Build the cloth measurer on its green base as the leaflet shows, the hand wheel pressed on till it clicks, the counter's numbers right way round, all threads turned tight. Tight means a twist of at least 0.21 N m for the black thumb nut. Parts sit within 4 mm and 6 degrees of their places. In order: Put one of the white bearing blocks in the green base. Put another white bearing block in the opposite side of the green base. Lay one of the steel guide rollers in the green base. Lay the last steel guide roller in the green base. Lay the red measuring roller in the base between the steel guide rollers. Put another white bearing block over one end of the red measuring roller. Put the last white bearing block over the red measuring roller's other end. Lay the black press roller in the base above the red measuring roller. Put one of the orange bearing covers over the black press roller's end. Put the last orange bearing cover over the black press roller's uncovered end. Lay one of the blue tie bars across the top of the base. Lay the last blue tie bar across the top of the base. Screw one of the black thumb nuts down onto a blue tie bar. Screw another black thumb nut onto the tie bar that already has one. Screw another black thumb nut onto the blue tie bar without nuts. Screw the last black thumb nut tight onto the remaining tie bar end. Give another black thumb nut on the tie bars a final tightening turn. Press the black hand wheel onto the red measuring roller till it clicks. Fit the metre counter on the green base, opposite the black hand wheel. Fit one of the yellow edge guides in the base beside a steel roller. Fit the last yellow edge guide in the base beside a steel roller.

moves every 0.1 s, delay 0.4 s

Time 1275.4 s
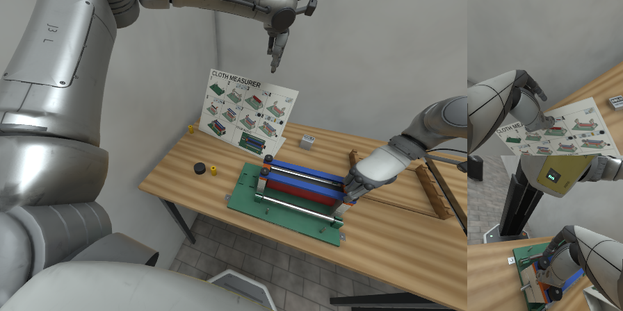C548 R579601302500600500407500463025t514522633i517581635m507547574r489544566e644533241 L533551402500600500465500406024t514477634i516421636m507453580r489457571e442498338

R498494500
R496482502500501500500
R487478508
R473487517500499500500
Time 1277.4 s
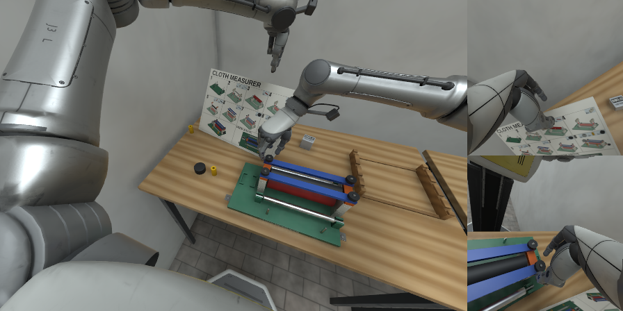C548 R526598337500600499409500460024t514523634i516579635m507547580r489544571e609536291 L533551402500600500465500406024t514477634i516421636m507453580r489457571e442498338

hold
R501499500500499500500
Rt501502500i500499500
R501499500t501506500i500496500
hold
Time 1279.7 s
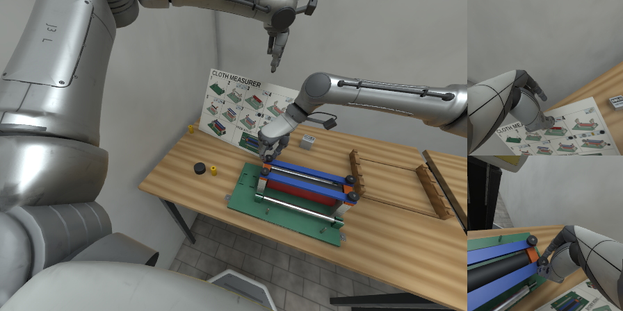C548 R526601338500600500403500477008t516534634i517569635m507547573r489544564e613535288 L533551402500600500465500406024t514477634i516421636m507453580r489457571e442498338

R500499498500502500500t505541479m500501498r500501499
R500499498500510500500t505541479m500501499r500501499
R500499498500519500500t505541479
R500499498500523500500t505541479e507482490
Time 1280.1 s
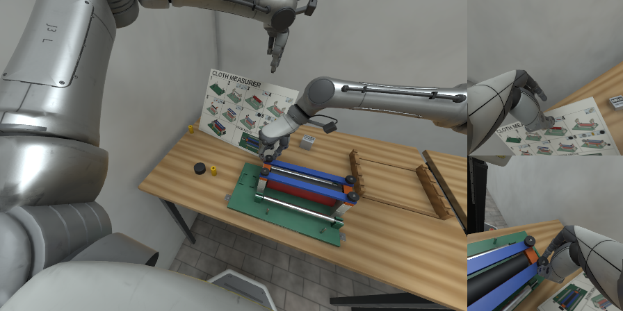C548 R526601338500600500402500483008t516534634i517569635m507547569r489545561e614534287 L533551402500600500465500406024t514477634i516421636m507453580r489457571e442498338

R500499499501523500500t505541480
R500499499501515500500t505541479
Rt505541479
R500499499500502500500t505542479
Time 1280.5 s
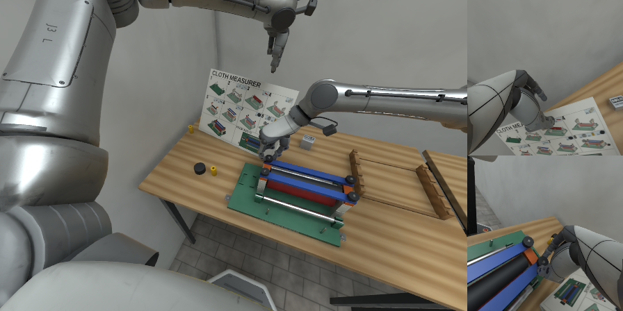C548 R526601338500600500400500501008t516534634i517569635m507548568r489546560e616529284 L533551402500600500465500406024t514477634i516421636m507453580r489457571e442498338

Rt505542479
R500499499500503500500t505541479
R500499499500510500500t505541479
R500499499500518500500t505541479
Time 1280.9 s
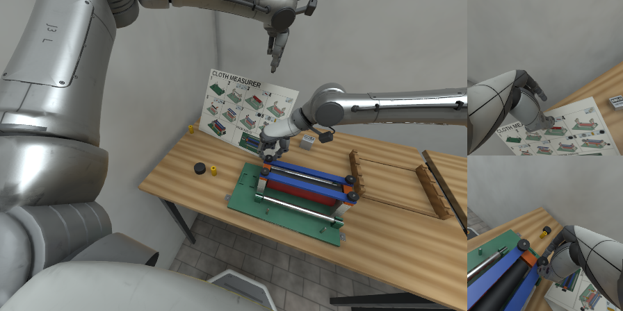C548 R526601338500600500401500517008t516534634i518569635m507548568r489546560e617526283 L533551402500600500465500406024t514477634i516421636m507453580r489457571e442498338

R500499499500521500500t505541479
R500499498501520500500t505542479
R500499498501513500500t505542479
Rt505542479
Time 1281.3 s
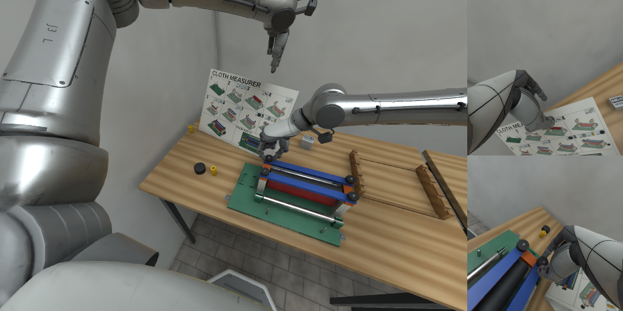C548 R526601338500600500403500526008t516534634i518569635m507548568r489546560e617522282 L533551402500600500465500406024t514477634i516421636m507453580r489457571e442498338

R500499499t506542479
R500499499500502500500t506542479
Rt506542479
Rt506542479
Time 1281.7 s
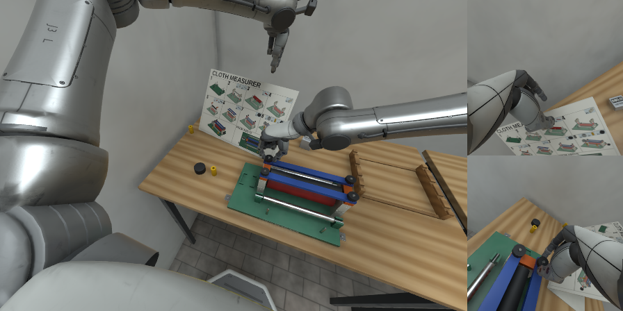C548 R526601338500600500411500546009t516534634i518569635m507548568r489546560e617520280 L533551402500600500465500406024t514477634i516421636m507453580r489457571e442498338

Rt506542479
Rt506542479
Rt506542479
R501499499t506542479
Rt506542479
Rt506542479
Rt506542479
Rt506542479
Rt503523492i502479492
Rt500499500i500499500
Ri500501500
hold
Rt500500499i500500499
Rt500499500
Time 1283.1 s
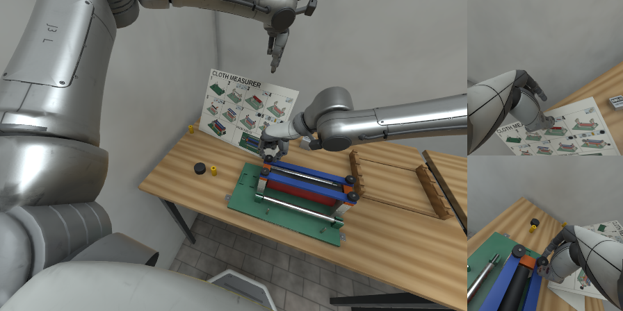C548 R526601338500600500412500547010t516533634i519570635m507548568r489546560e617520280 L533551402500600500465500406024t514477634i516421636m507453580r489457571e442498338

Rt499495500i500503500m500500501r500500501
Rt499491500i499509500m500499506r500498505
Rt499492500i498511500m500498508r500499506
Ri498506500m500499508r500499506
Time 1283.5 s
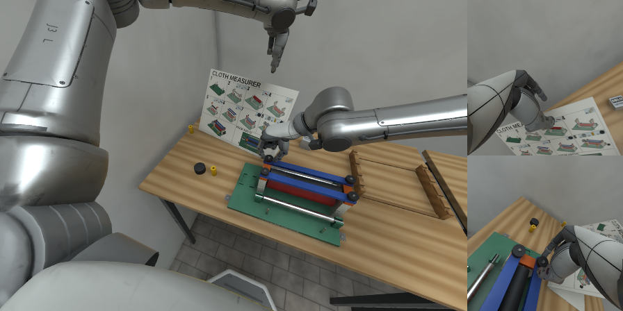C548 R526601338500600500412500548013t515531634i519573635m507548568r489546560e617520280 L533551402500600500465500406024t514477634i516421636m507453580r489457571e442498338

Ri499500500m500500506r500499506
Ri500497500
R499495498i500497500m500500502r500499503e497494500
R499488498m500500501
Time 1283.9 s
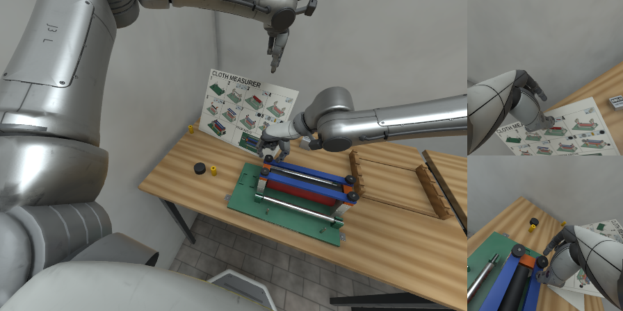C548 R526601338500600500412500548026t514523634i517583635m507547576r489545566e617520280 L533551402500600500465500406024t514477634i516421636m507453580r489457571e442498338

R500485499m500500501
R500486499
R500491498
R499495499
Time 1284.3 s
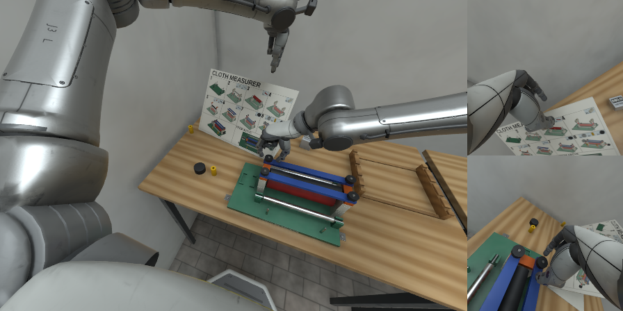C548 R526598338500600500412500548025t514522634i517580635m507547579r489543571e617517279 L533551402500600500465500406024t514477634i516421636m507453580r489457571e442498338

R499498499
hold
hold
Ri500501501m500500501
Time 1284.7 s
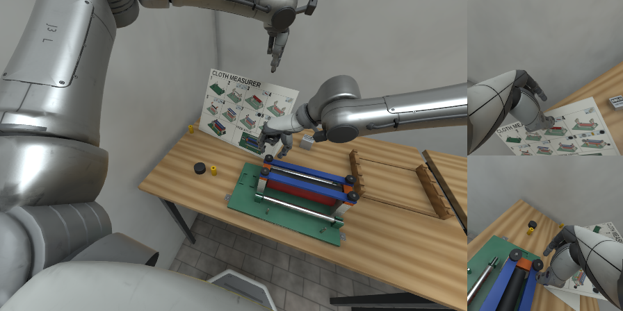C548 R526594338500600500412500548025t514522634i517579635m507547580r489543571e617514279 L533551402500600500465500406024t514477634i516421636m507453580r489457571e442498338

Rt499493501i501509502m499501512
Rt497481502i504520502m498511534
Rt496473500i504526499m498540549
Rt496476497i506521498m500556540
Rt498486497i506513497m502551518
Ri504505499m502530503
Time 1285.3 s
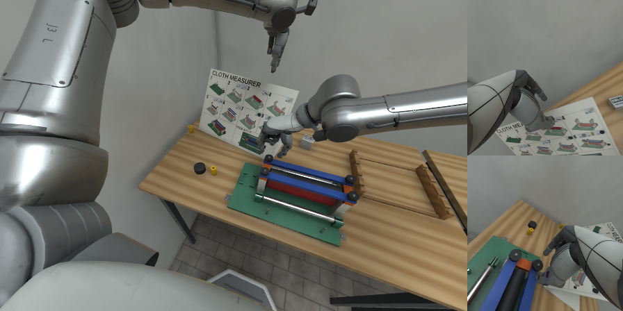C548 R526594338500600500412500548032t513518635i517586637m506547588r489543571e617514278 L533551402500600500465500406024t514477634i516421636m507453580r489457571e442498338

hold
hold
R490488500502501498500t501506501i500494501m500494500
R479478502504502497500t501509501i500491501m500490500
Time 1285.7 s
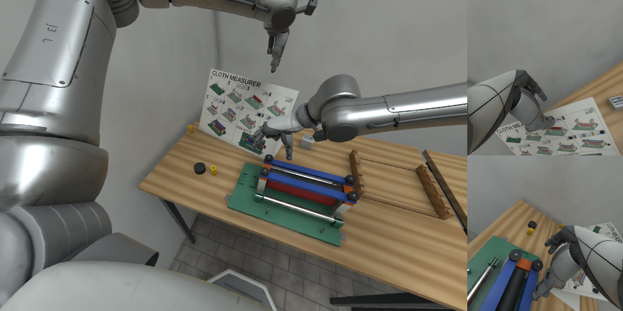C548 R526594338500600500412500548102t509491633i525611635m506605636r489543571e617514278 L533551402500600500465500406024t514477634i516421636m507453580r489457571e442498338

R465478504506503496500t502511500i500489500m500488500
R455485506507504495500t502510500i500490499m500489500
R450492507507504495500t502510500i500491500m500490500
R449497507507503496500t501505500i500496500m500495500e457502529
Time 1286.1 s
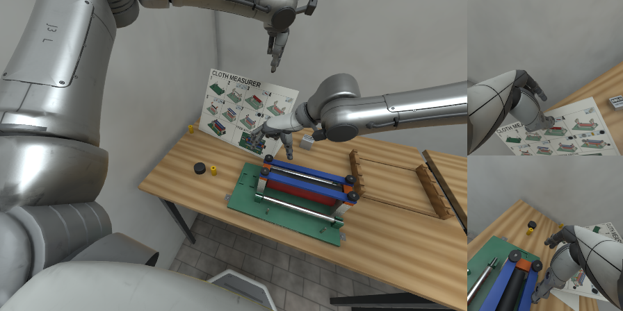C548 R523591338502600502413500549099t509493634i525608636m507609635r489543571e613511280 L533551402500600500465500406024t514477634i516421636m507453580r489457571e442498338

R449499507507503496500t501504500i500495500m500495500e454502527
R449500507507503496500t500499500i500501500m501500500e451504525
R449502506507503496500t500511500i500496500m500494499r500500499e449507523
R450505506508503496500t500501500i500499500m500499500r500500501e448508520
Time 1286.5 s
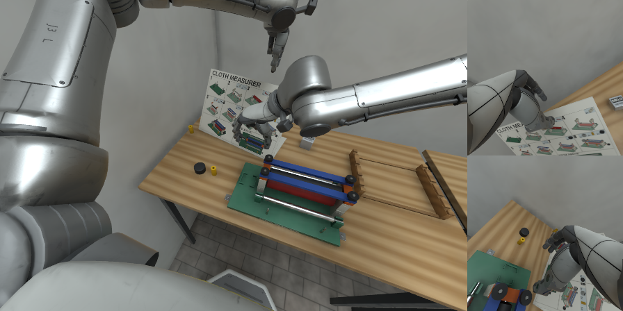C548 R505586342509599511415502553072t511507634i525595636m506595635r489543571e597509291 L533551402500600500465500406024t514477634i516421636m507453580r489457571e442498338

R453514506508504496500t500504500m500498500e447514518
R458524506508504495500t500498500i501499500m500501501r500500501e449521516
R467535504508504495500e455529514
R475542502508503496500i500499500e462534512
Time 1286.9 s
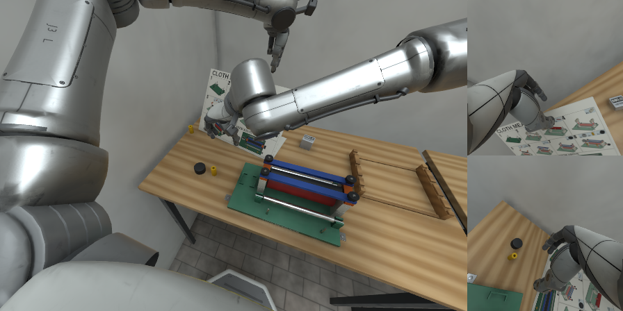C548 R483586346517597520418503558062t512513634i525592636m507590635r489543571e574510301 L533551402500600500465500406024t514477634i516421636m507453580r489457571e442498338

R481545501508503496500e468537510
R486544501507503497500e471536507
R492536500504502498500
R497525499502500499500
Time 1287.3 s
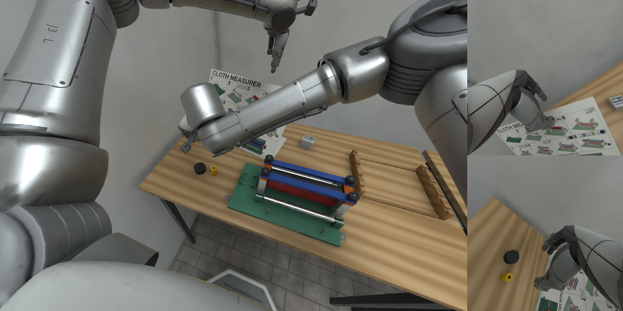C548 R466598349526592529422502563063t512512634i526591636m507591636r489543572e554520307 L533551402500600500465500406024t514477634i516421636m507453580r489457571e443498338

R500513499
R501504499
hold
hold
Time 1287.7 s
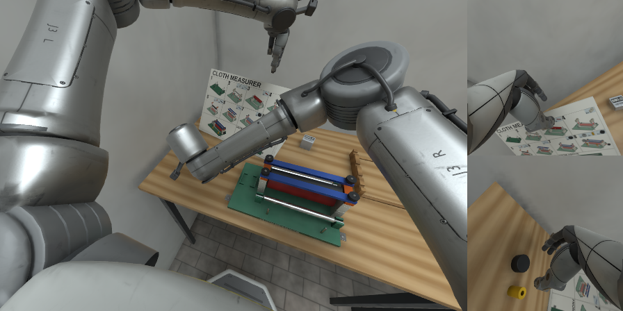C548 R461615350531589535425501566063t512512634i525591636m507591636r489543572e545532309 L533551402500600500465500406024t514477634i516421636m507453580r489457571e443498338

R501510499
R501520499
R501524499e500526502
R501521499e504533502 Le503504502
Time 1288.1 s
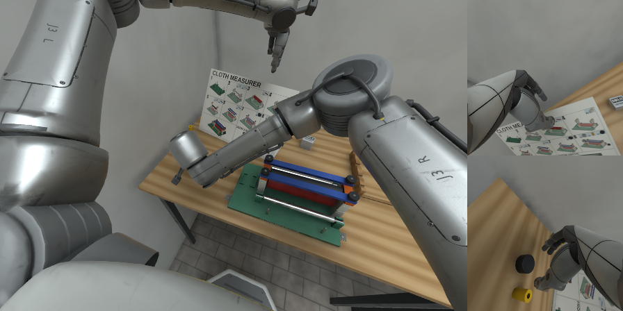C548 R460617350531588535424500565063t512512634i525591636m507591636r489543572e545534309 L533551402500600500465500406024t514477634i516421636m507453580r489457571e443498338

R501518498e507535500
R501514499e508532500
R501508499e503522500
hold
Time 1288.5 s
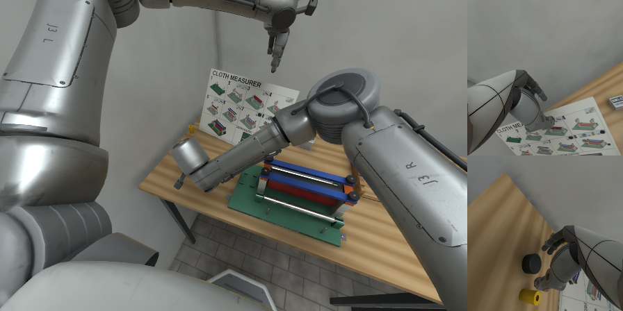C548 R461625350531588535424500565063t512512634i525591636m507591636r489543572e545544310 L533550402500600500465500406024t514477634i516421636m507453580r489457571e443498338

hold
Rt500501500i501499500m500498500
R501500499t501505500i501495500m500494500
hold
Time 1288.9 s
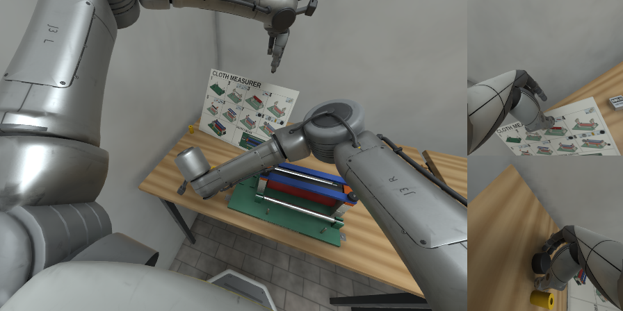C548 R460631350531588535424500565063t512512634i525591635m507591636r489543572e547553310 L533551402500600500465500406024t514477634i516421636m507453580r489457571e443498338

Rt501504500m500494499
Rt501504500i501495500m500494499
Rm500494500
Rt501504500i500495500m500495500
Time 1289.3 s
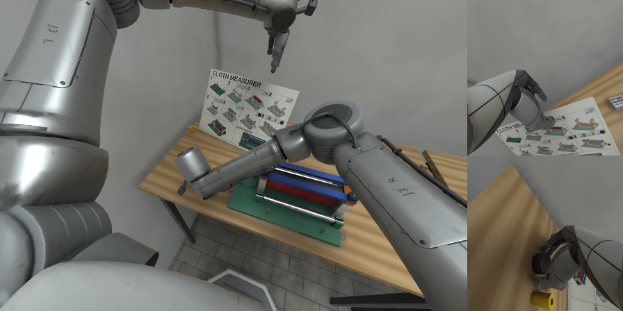C548 R460631350530588536424500565056t513515634i525589635m507586636r489543572e547553310 L533551402500600500465500406024t514477634i516421636m507453580r489457571e443498338

Rt501504500i500495500m500495500
Rt500499500m500500499
Ri501495500m500501500
hold
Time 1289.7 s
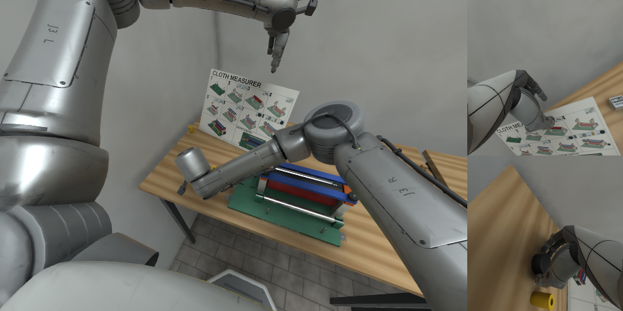C548 R460631350530588536424499565049t513519634i525587636m507580635r489543572e547553310 L533551402500600500465500406024t514477634i516421636m507453580r489457571e443498338

Ri501495500
Ri500495500
Ri500495500
Ri500494500
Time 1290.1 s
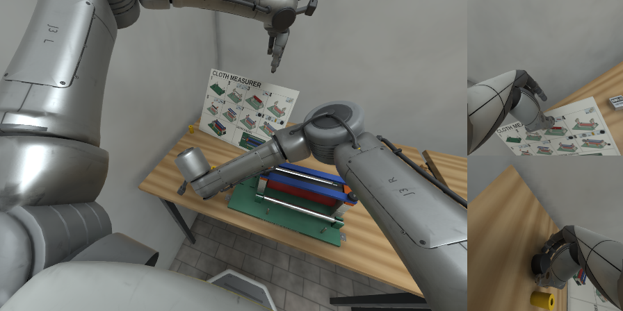C548 R460631350530588536424499565048t513518634i525584636m507580635r489543572e547553310 L533551402500600500465500406024t514477634i516421636m507453580r489457571e443498338

Ri500494500
Ri500494500
Ri501494500
Ri501493500
Ri501493499
Ri500491499
Rt501512498i500492498m500495498r500500499
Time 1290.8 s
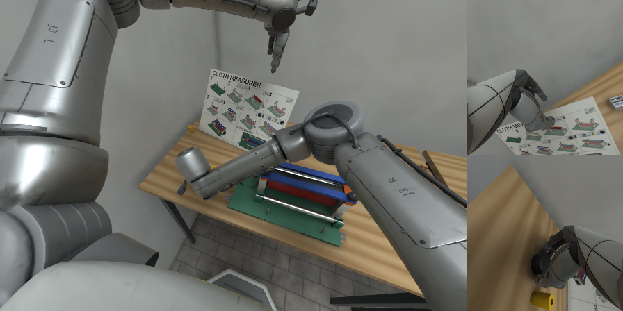C548 R460631350530588536424499565046t513518634i525580636m507580635r489543572e547553310 L533551402500600500465500406024t514477634i516421636m507453580r489457571e443498338

Rt503534491i498483495m500485495r500500497
Rt506551480i497474491m499477491r500500497
Rt506552477i497471489m499476490r500500497
Rt506551478i497469489m499475490r500500497
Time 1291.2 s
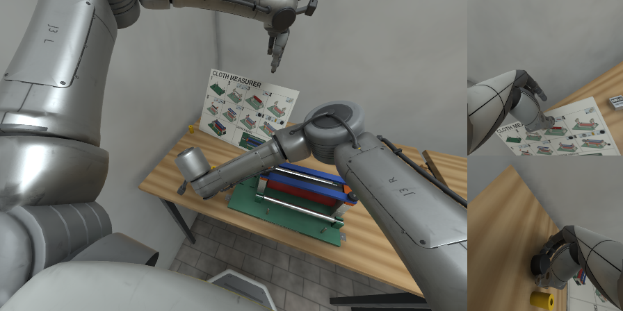C548 R460631350530588536424499565044t513518634i526576636m507579635r489543572e547553310 L533551402500600500465500406024t514477634i516421636m507453580r489457571e443498338

Rt506551478r500500497
Rt506551477r500500497
Rt506551477r500501497
R501499497t506551477r500501497
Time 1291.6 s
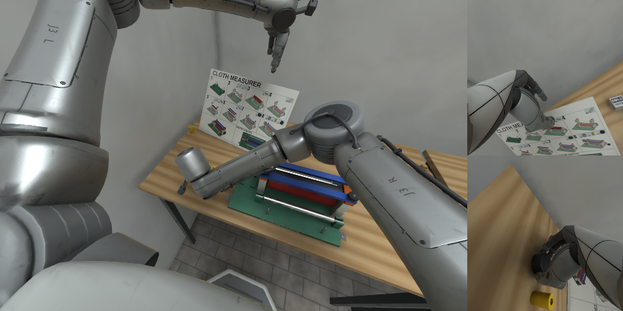C548 R460631350530588536424499565038t514523633i527576636m507577634r489543567e547553310 L533551402500600500465500406024t514477634i516421636m507453580r489457571e443498338

R502485498499501500500t506551477r500501497
R504467499498503502500t506551477
R510455497496506506500t505545482i494473491m499478492r500501498e520475501
R515451495494509510500t504538487i494477493m499482494e527474500
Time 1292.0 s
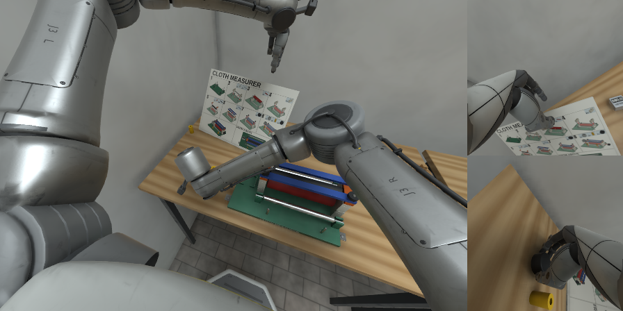C548 R460630350530588536424499565038t514522633i528576636m507577634r489544563e547553310 L533551402500600500465500406024t514477634i516421636m507453580r489457571e443498338

R518450495492511512500t505542484i494475492m499480492r500501499e530476498
R519450496492512512500t506547480i495472490m498477490r499502499 Le503501501
R520453494491512511500t507551477i495469489m499474489
R523457493491512511500t507551477
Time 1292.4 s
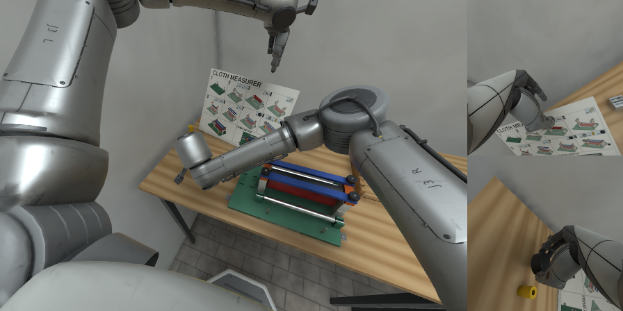C548 R464614349525593528430497572038t514522634i528576636m507577635r489545561e555543310 L533551402500600500465500406024t514477634i516421636m507453580r489457571e443498338

R529468491492512512500t507551477m499475489
R537477489492512512500t507551477
R544488486491512511500t507551477
R548495484491512511500t507551477
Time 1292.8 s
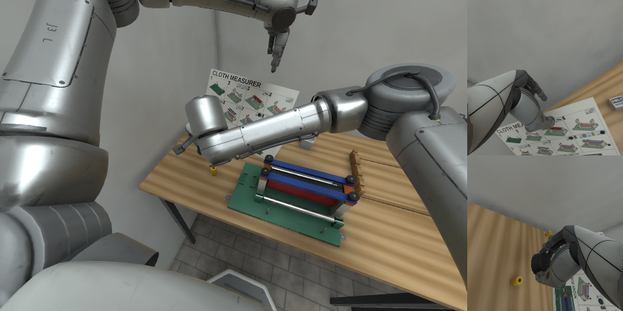C548 R472594346511599513445495583038t514522633i526576636m508577635r488547560e569534308 L533551402500600500465500406024t514477634i516421636m507453580r489457571e443498338

R550499484492512512500t507551477e556515477
R551500484492512512500t507551477e556514472
R551500483491512511500t506551477e556512467
R551500482491512511500t506551477
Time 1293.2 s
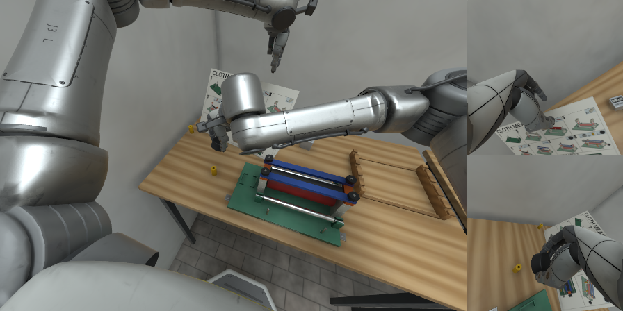C548 R489588341494600500461498592038t514522633i525576636m507577635r488547560e591537302 L533551402500600500465500406024t514477634i516421636m507453580r489457571e442498338

R551501483491512512500t506551477
R551500483491512512500t506551477
R551501483491511511500t506551477
R550501483491511511500t506551477e539502447
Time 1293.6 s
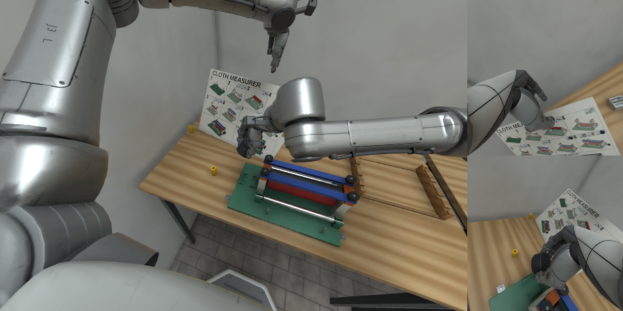C548 R510587333476597491479503598038t514522633i525576636m507577635r488547560e614542288 L533550402500600500465500406024t514477634i516421636m507453580r489457571e442497338

R550501483491512512500t506551477e537498442
R550501483492512512500t506551477
R550501483492511511500t506551477
R549501483491511511500t506551477
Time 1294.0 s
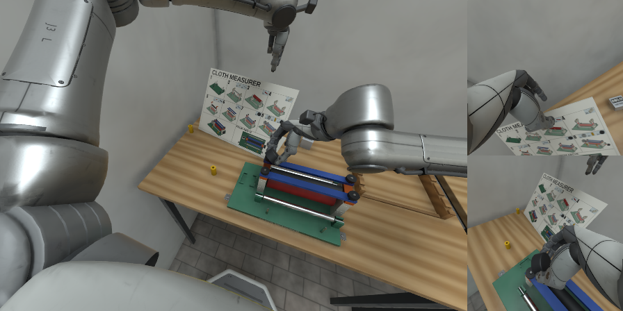C548 R531588326457589485494513599038t514522633i525576636m507577635r488547560e634546266 L533550402500600500465500406024t514477634i516421636m507453580r489457571e442497338

R548501483491512511500t506551477
R548500483492512511500t506551477
R548500483492511511500t506551477
R548501482492511511500t506551477
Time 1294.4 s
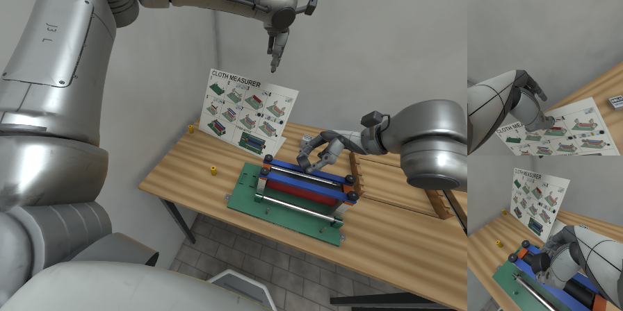C548 R553588319439577484508526596038t514522633i525576636m507577635r488547560e646544239 L533551402500600500465500406024t514477634i516421636m507453580r489457571e442498338

R549501483492511511500t506551477
R548501483491511511500t506551477
R547502482491511512500t505551477
R545505483492512512500t505551477e495487476
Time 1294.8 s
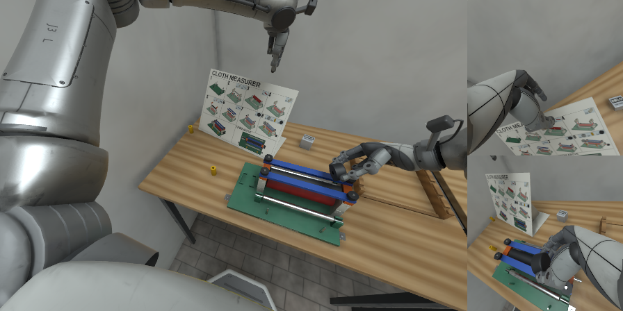C548 R574588312424563488519540590038t514522633i525576636m507577635r488547560e648537215 L533551402500600500465500406024t514477634i516421636m507453580r489457571e442498339

R538513485492511511500t505551477e497494485
R530524487492510510500t505551477
R518538492494507507500t505551477
R508548496496504504500t505551477
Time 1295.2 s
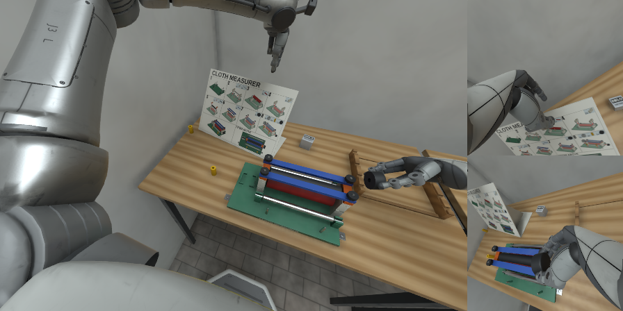C548 R595589305412547496526554580038t514522633i525576636m507577635r488547560e646531200 L533551402500600500465500406024t514477634i516421636m507453580r489457571e442498339

R501551499498502502500t505551477
R498548499t505551477
R498538499t505551477
R498525499t505551477
